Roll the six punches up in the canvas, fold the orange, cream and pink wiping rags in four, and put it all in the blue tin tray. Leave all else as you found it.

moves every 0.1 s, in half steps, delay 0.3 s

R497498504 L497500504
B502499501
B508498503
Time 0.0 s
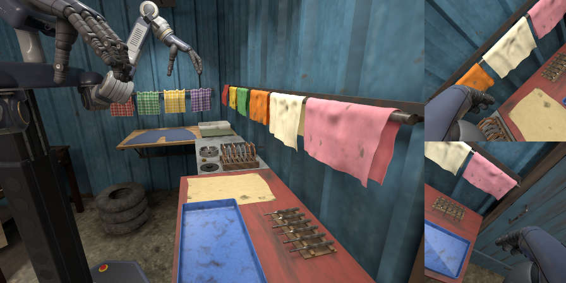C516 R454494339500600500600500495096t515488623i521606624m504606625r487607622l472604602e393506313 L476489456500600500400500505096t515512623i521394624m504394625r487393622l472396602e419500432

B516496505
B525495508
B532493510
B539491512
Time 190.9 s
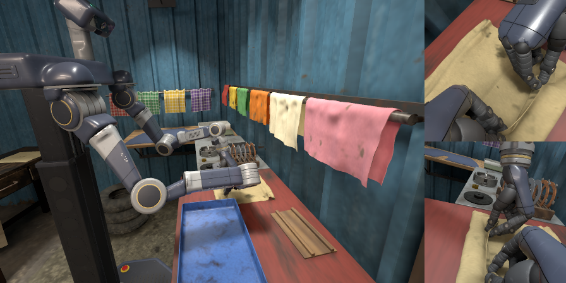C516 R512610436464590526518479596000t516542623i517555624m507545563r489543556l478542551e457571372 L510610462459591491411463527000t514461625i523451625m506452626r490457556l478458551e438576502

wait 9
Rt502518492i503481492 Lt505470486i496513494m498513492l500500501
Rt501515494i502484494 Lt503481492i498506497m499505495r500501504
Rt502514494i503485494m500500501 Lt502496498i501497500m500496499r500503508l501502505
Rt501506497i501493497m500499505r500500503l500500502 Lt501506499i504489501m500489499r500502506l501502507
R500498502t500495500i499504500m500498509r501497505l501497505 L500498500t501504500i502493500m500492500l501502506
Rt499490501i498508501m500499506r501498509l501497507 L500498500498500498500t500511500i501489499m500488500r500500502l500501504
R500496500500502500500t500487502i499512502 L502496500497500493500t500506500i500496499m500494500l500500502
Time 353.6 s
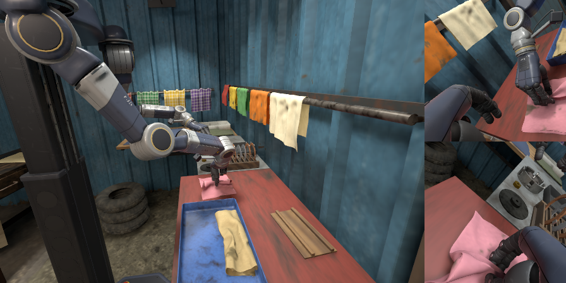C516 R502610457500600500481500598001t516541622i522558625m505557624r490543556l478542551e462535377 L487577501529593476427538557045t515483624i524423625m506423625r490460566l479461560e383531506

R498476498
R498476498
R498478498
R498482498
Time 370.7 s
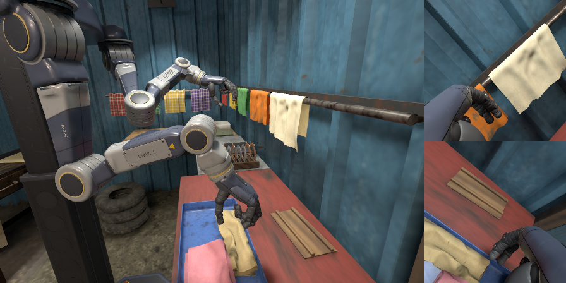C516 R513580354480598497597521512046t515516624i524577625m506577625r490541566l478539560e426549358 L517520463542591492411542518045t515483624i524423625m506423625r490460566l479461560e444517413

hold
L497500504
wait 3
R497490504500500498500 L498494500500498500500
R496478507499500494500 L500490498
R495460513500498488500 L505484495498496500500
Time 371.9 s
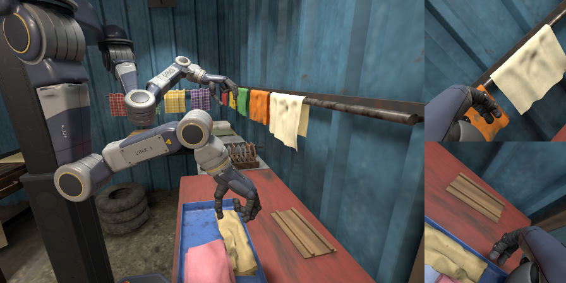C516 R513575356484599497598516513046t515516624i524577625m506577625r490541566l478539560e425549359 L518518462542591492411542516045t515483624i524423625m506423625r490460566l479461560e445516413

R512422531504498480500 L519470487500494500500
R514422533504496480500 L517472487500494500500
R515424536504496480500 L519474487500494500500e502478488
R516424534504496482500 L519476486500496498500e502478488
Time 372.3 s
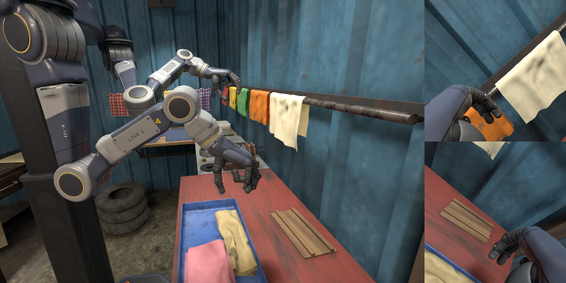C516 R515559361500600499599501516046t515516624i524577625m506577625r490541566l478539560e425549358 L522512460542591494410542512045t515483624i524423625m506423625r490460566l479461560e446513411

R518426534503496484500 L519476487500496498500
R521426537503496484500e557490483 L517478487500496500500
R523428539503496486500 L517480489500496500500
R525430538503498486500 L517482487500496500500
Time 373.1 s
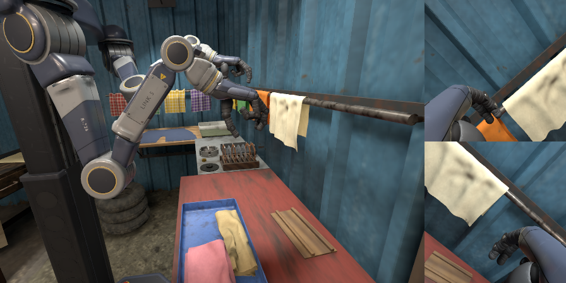C516 R525526377524597505595475520046t515516624i524577625m506577625r490541566l478539560e445545354 L531502454542591497409542506045t515483624i524423625m506423625r490460566l479461560e447505407

R537436540504496489500 L517484489500496500500
R538438542504496489500 L518486489
R541440541502498488500 L520486490500498500500
R547448538502498490500 L524488493500498500500
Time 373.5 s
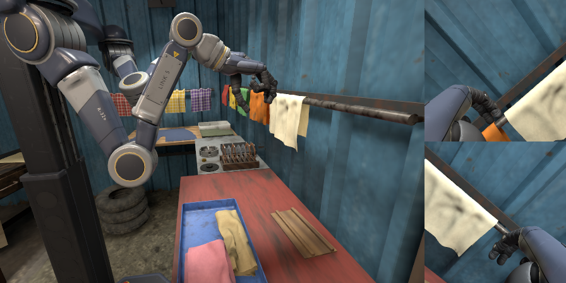C516 R533512385532594507592467522046t515516624i524577625m506577625r490541566l478539560e460539355 L535499451542591498409542504045t515483624i524423625m506423625r490460566l479461560e448503406

R556458536502498492500 L532492494e514486503
R567478530 L546504495500498498500e517488507
R573502523 L556516497
R562524515 L553528501
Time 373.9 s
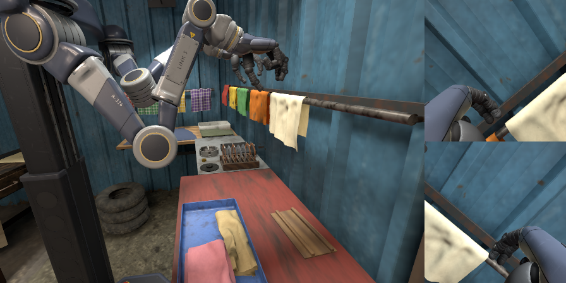C516 R544499394539592510588460523046t515516624i524577625m506577625r490541566l478539560e472530358 L540496448542591499409542502045t515483624i524423625m506423625r490460566l479461560e450501406

R545534509 L546534503
R524532505 L530528504
R508522502 L511518504
R500510500 L502506502
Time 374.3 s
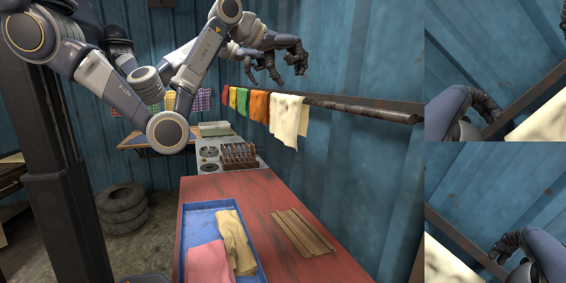C516 R559499399540591510588459524046t515516624i524577625m506577625r490541566l478539560e477525360 L552499448542591500409542502045t515483624i524423625m506423625r490460566l479461560e453500409

L498500502
hold
hold
hold
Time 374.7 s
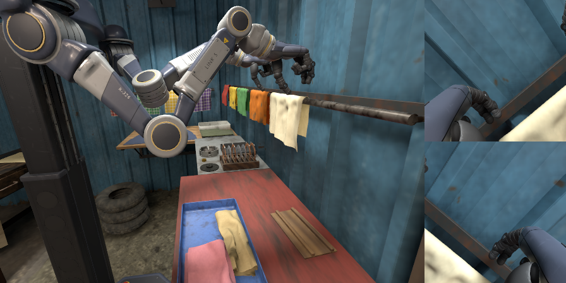C516 R563504400541591510588458524046t515516624i524577625m506577625r490541566l478539560e476527360 L557504448542591500409542502045t515483624i524423625m506423625r490460566l479461560e455502411

hold
R495498503
R495496505
hold
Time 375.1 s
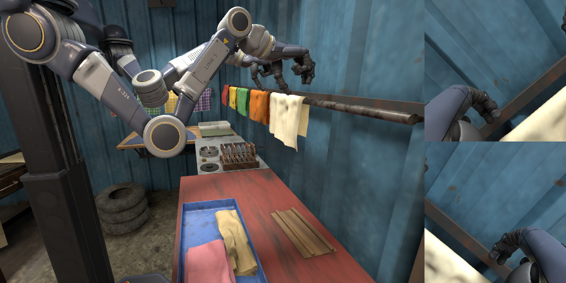C516 R563504399541591510588458523046t515516624i524577625m506577625r490541566l478539560e476527360 L557504448542591500409542502045t515483624i524423625m506423625r490460566l479461560e455502411

hold
hold
R498502502500500498500 L498502502498500498500
R500506502501500494500 L498506502499500496500
R500512502502500492500 L500512502499500494500
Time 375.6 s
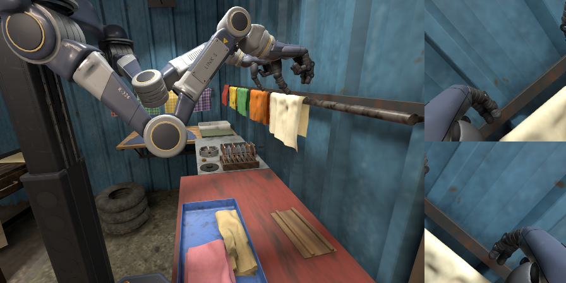C516 R563504400541591510588458523046t515516624i524577625m506577625r490541566l478539560e476527360 L557504448542591500409542502045t515483624i524423625m506423625r490460566l479461560e455502411

R500516502502500490500t500501500i500499500 L501516504500500490500t500499500
R504520503502500488500m500499500 L504522503500500488500i500501500m500501500
R505524503504500489500m500501500 L505524503500500488500i500500501e487526505
R507526504504500491500t501505500i500498500m500498500l501500499 L507526504500500490500t500495500i500502500m500503500r500500499l500500499
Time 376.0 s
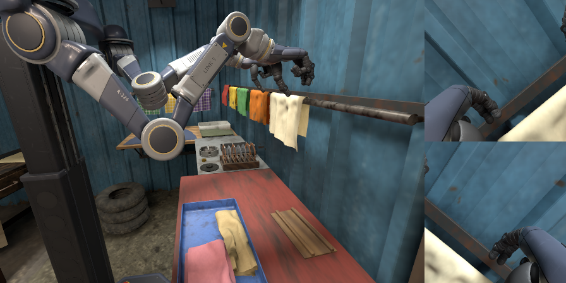C516 R563505400544589511586455523046t515516624i524577625m506577625r490541566l478539560e474529360 L557506448545589499411545501045t515483624i524423625m506423625r490460566l479461560e454504411

R508524502502500492500t500502500l501500500 L507524504500500492500t500499500m500501500r499500500l500501500
R508522502502500492500t501507500i500496500m500496500r500500499l500500499 L507522504499500494500t500495499i500503499m500503499r500500499l500500499
R508516502501500494500t500499500i500500499m500499500r500499500l500499500 L507518504499500494500t500501500i500501500m500499500r500500501l500500501
R505512503i500501500 L505512503m500499500
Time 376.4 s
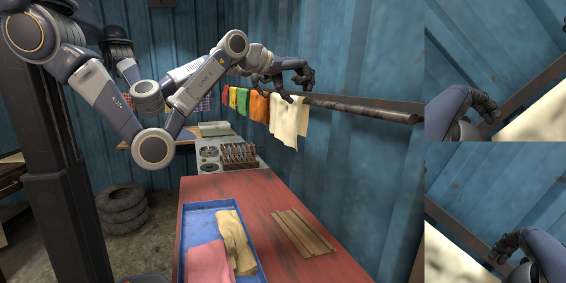C516 R565510401551585513582448522043t515518624i524576625m506577625r490541566l479539560e468533359 L559511449552585499415552501042t515482624i524424626m506424625r490460566l479461560e451510413

R502506502500500498500r500500501 L502506502
Li500499500
hold
hold
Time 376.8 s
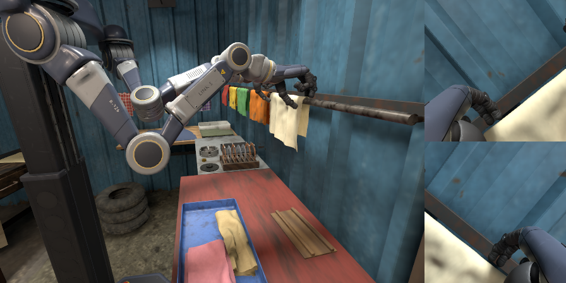C516 R568515401554583514580445521040t515520624i524575625m506575625r490540566l479539559e465536359 L562515449556583499417556501040t515480624i523426625m506425625r490460566l479461560e450514415

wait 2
Rt500504500i500496500m500496500 Lt500496500i500504500m500504500
Ri500495500 Li500505500
Rt500504500i500495500m500496500 Lt500496500m500505500
Rt500503500i500495500m500496500 Lt500497500i500505500m500505500
Rt500503500i500495500m500496500 Lt500497500i500505500m500505500
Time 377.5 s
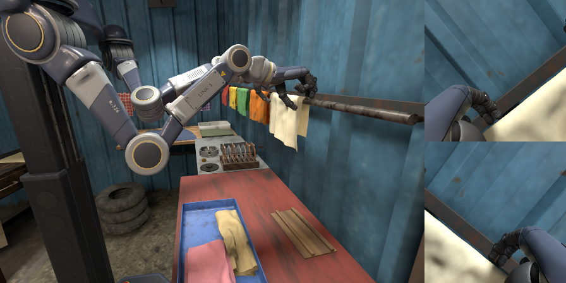C516 R568515401554583514580444521037t515521624i524573625m506573625r490540566l479539559e465536359 L562515449556583499417556501037t515479624i524427625m506427625r490460567l479461560e450514415

Rt500503500i500495500m500496500 L498500502t500497500m500505500
Rt500503500i500495500m500496500 Lt500497500i500505500m500505500
Rt500503500i500495500m500496500 Lt500497500i500505500m500505500
Rt500503500i500494499m500496500 Lt500496500i500505500m500505500
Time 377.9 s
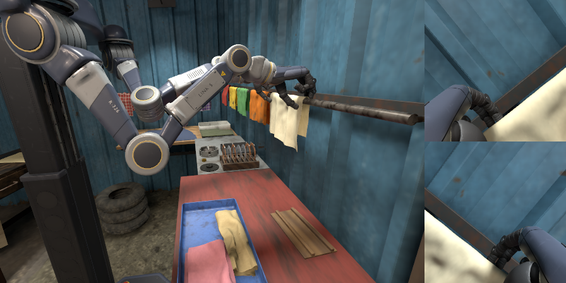C516 R568515401554583514580444521028t515525624i524567625m506568625r490540566l479539559e465536359 L562515449556583499417556501027t515475624i524433625m506433625r490460567l479461560e450514415

Rt500504500i500493499m500496500 Li500506500m500505500
Ri500493499m500495500 Lt500496500i500507499m500506499
R496498501t500504500i499498499m500495500 Lt500496500i500508499m500506499
Rt500504500m500495500 Li499504499m500507499
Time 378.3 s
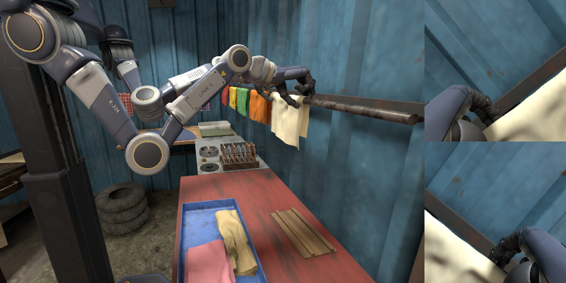C516 R568515401554583514580444521021t515527624i524564626m506564625r490540566l479539559e465536359 L562515449556583499417556501021t515472624i524435626m506437626r490460567l479461560e450514415

Ri499499499m500494499 Lt500495500m500502499
Rt500506500m500495499
Ri500499500m500498499 Lt500494500
Rt500503499m500496498 Lt500493500
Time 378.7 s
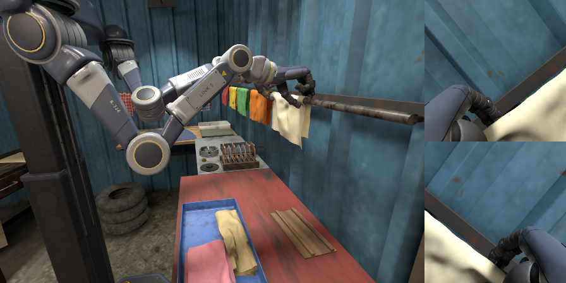C516 R568515401554583514580444521017t515530625i524563626m506561626r490540566l479539559e465536359 L562515449556583499417556501016t515470625i525437627m507439627r490460567l479461560e450514415

Rt500508498i499495499m499493497r500500499l500501500 Lt500492499
Rt500513496i499493498m499490496r500500497l500501498 Lt500492498i499508498m499506498r500500499l500500499
Rt501516495i499491497m499488495l501500497 Lt500487496i499511497m499509497r500500497l500500497
Rm499489496r500500497l501500497 Lt501483494i498513496m499511496l501500497
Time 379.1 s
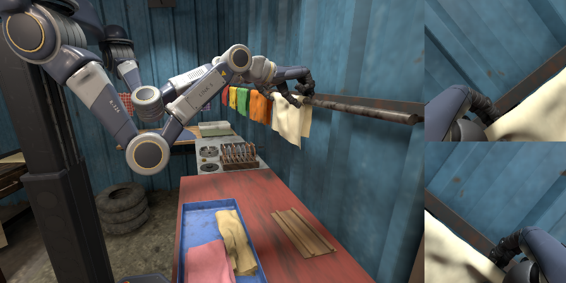C516 R568515401554583514580444521017t516531625i524564626m507562627r490540566l479539559e465536359 L562515449556583499417556501016t515468626i524436627m507437627r490460567l479461560e450514415

Ri499492498r500500497l501501497 Lr500500497
Rr500500497l501500498 Lr500500497l501499497
Rr500500497l500500498 Lr500500497
Rr500500497l500500498 Lr500500497
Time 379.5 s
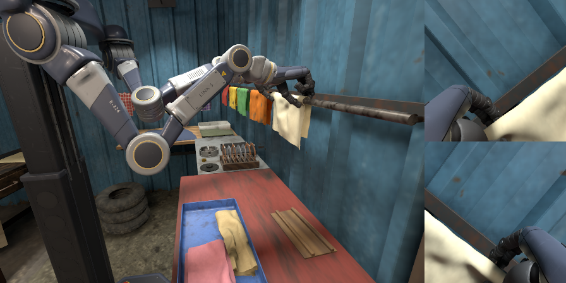C516 R568515401554583514580444521015t515532625i524563626m506561627r490540563l479539556e465536359 L562515449556583499417556501014t515467625i524436627m506438626r490460564l479461557e450514415

Rl500500498 Lr500500497l500500498
Rr500501497l500501498 Ll500500498
Rl500501498 Lr500499497l500500498
R496496501 L494496501l500499498
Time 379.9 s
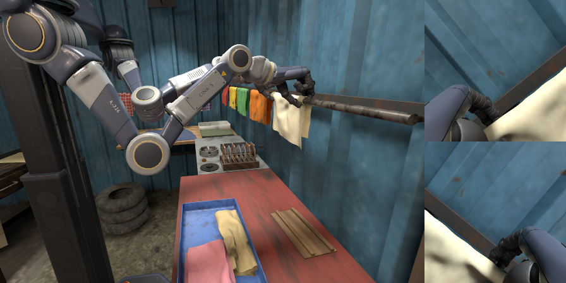C516 R568515401554583514580444521015t515532625i524563626m506561627r491540560l479540554e465536359 L562515449556583499417556501014t515467625i524437626m506438626r490460561l479460555e450514415

R494494501r499501499l500501499 L494494501
R494492501 L492492500r499499499
R492490500r499501499 L490490500l500499499
R490490500r500502499 L490488500r500499499
R490488500 L488486500r500499499
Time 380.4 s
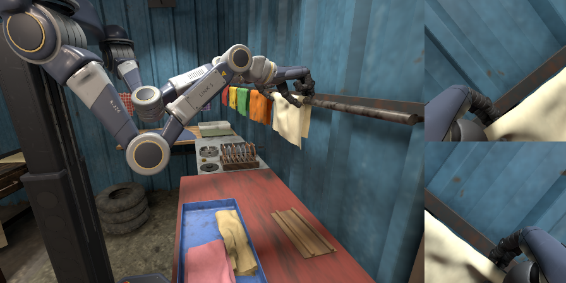C516 R568515401554583514580444521015t515532625i524563626m506561627r490541557l478541551e465536359 L562515449555583499417555501014t515467625i524437626m506438626r490459557l479459552e450514415

R488486500 L486484499r500498499
R486484499 L486484499
L484482499
R486482499 L484480499
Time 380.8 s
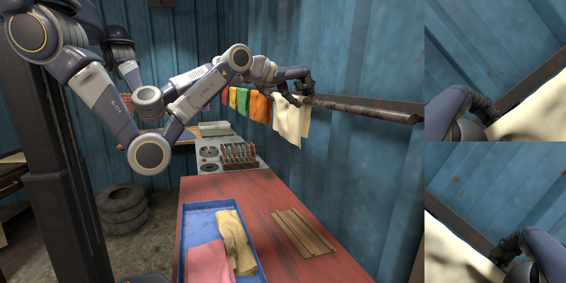C516 R568515401554583514580445521015t515531625i524563626m506561627r490543556l478541551e465536359 L562515449555584499416555501014t515467625i524437626m506439626r490458556l478458551e450514415

R484480501 L484480499
L482480498
R484480501m500489495 L482480498
L484482499
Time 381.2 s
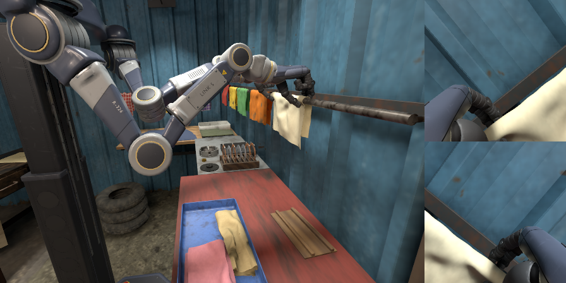C516 R568515401553584514581445521015t516531625i524563626m506561627r490543556l478541551e465536359 L562515449555584499416555501015t515467625i524437627m506438627r490457556l478458551e449514414

R486484499 L486486499
L492494500
R504506501 L504506503t500493498i500504499m500505498
L507504504t500492498i500505499
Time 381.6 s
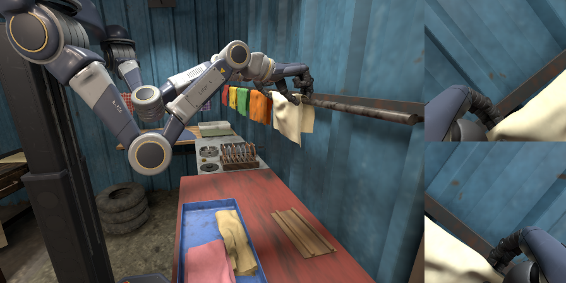C516 R566512401554583514580444521014t516531625i524561625m506560627r490543556l478541551e465535359 L561513449556583499417556501015t516468626i524437626m506438627r490457556l478458551e449513414

R504502503 Lt500492497
L500502502t500491497m500504499
R498502502i500498499 Li499506498
R498500502 L498500502
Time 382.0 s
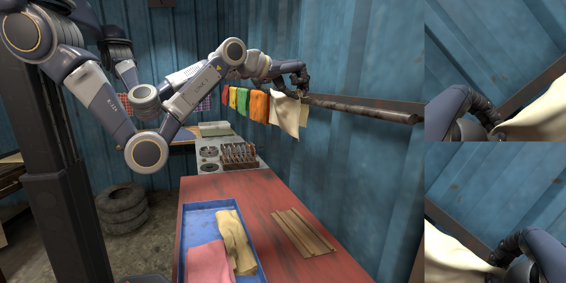C516 R565511400555583514580444521000t516541622i523557624m506554624r490543556l478541551e466535359 L559511448556583499417556501000t516459623i524444625m506445624r490457556l478458551e449513414

R498500502
R496498501 L498500502t500490496
L496498501
R496496501m500495498 L496496501
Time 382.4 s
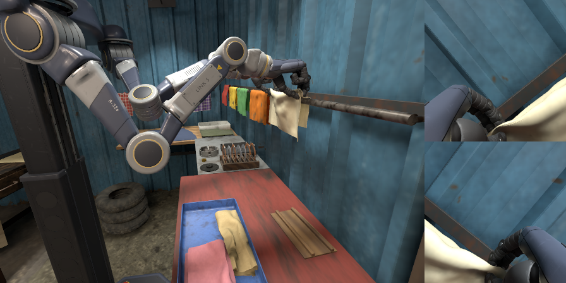C516 R565511401554583514580444521000t517541622i523556624m506554624r490543556l478541551e466535359 L559511449556583499417556501000t516459623i524444625m507445624r490457556l478458551e449513414

R496494501 L496496501
R494494501 L494494501
R494492501 L494492501
R494492501 L494492501e501492494
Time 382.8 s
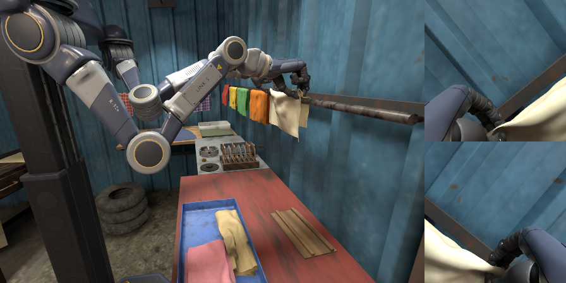C516 R565510401554583514580444521000t517541622i523556624m506554624r490543556l478541551e466535359 L559511449556583499417556501000t516459623i524444625m507445624r490457556l478458551e449513413

hold
hold
hold
hold
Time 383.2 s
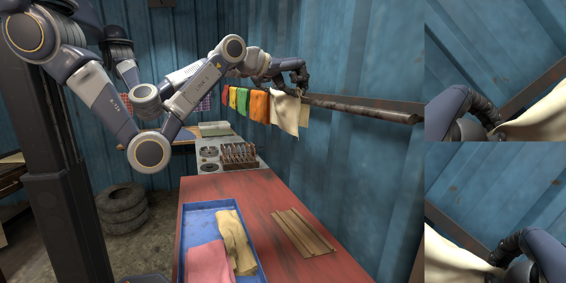C516 R564509400554583514580444521000t517541622i523556624m507553624r490543556l478541551e466535359 L558510449556583499417556501000t516459623i524444625m507445624r490457556l478458551e449512413

hold
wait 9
R496492501t500508497i499496499m499495498 L496492501t500488496i498507498m499505498
R496486501t500513495i499494498m499492496 L496486501t501483493i498509496m499508496
R494472501t501514495 L494474501
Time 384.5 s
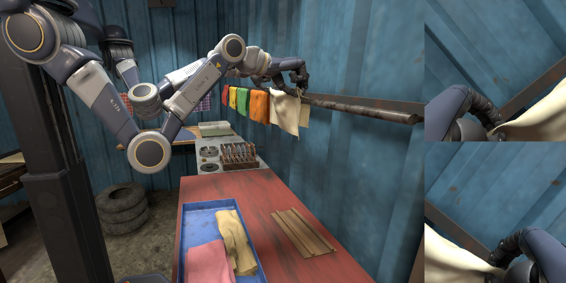C516 R564509400554583514580444521000t517541622i523556624m507553624r490543556l478541551e466535359 L558510449556583499417556501000t516459623i524444625m507445624r490457556l478458551e449512413

R494462501i499494498 L494462501t502482492i498510496
R492452500t501514494m499491496 L492452500
R490448500t501514494i499493498 L490446500
R487444502 L490444500e514464491
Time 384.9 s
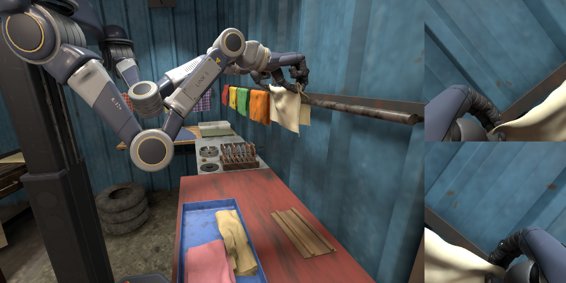C516 R564505400554583514580444521000t517542622i523556624m506553624r490543556l478541551e468534359 L558506448556583499417556501000t516458623i524445625m506446624r490457556l478458551e450510412

R487444502t501515494 L489446502e514462491
R490446500i498493497 L488446500500500498500e514464493
R490446500500500498500m500491495 L488446500
R488446500 L488446500500500498500
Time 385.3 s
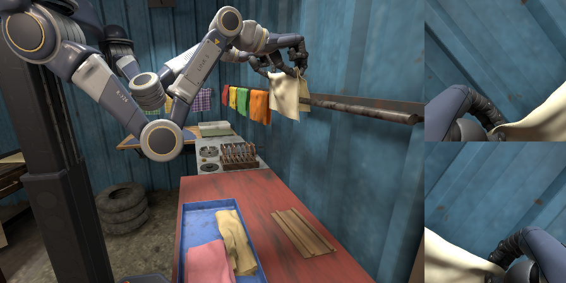C516 R562494400554583514580444522000t517542622i524555624m506553625r490543556l478541551e473529360 L556494448556583499417556501000t516458623i524445625m506446624r490457556l478458551e453504410

R484448499500500498500 L485448501
R472462498i499492497e513482495 L471464500498500498500
R458480498 L458480498
R448494496 L448494494
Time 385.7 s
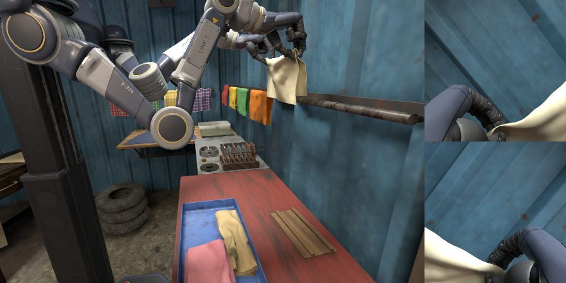C516 R560483400555582514580443521000t517542622i523556624m507553625r490543556l478541551e480522361 L554483448557582499418557502000t516458623i524445625m506446624r490457556l478458551e455497409

R446506495 L446506493e473512484
R452512494 L452512494e472514486
R460512496500500500500 L460514496e475516491
R472510498 L472510498
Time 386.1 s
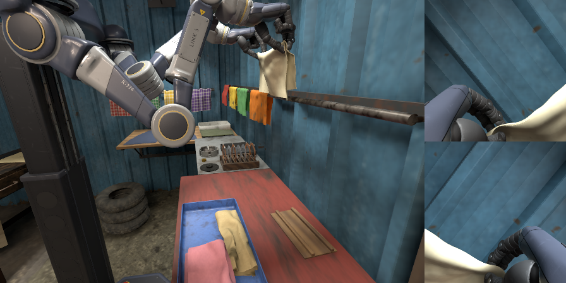C516 R551479399556582514579443521000t517542622i523555624m507553625r490543556l478541551e480521360 L546479447558582499418558501000t516458623i524445625m506446624r490457556l478458551e452496406

R484508501 L482508500
R491504502
hold
hold
